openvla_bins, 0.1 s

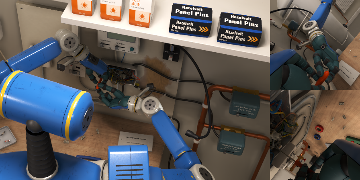R -133 -11 1692, -77 -63 -8, -50 52 69, 0, tips 14 38 123, 16 57 125, 6 45 63. L -135 -31 1701, 3 58 82, -97 -17 15, 5, tips 15 -33 124, 15 -61 125, 6 -43 74. Camera 1515, 6 -70 -71

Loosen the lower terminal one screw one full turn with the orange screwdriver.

128 128 128 128 128 128 0 128 128 128 128 128 128 128 128 128 128 128 128 128 128 128 8 127 126 128 128 130 128 128 128 128
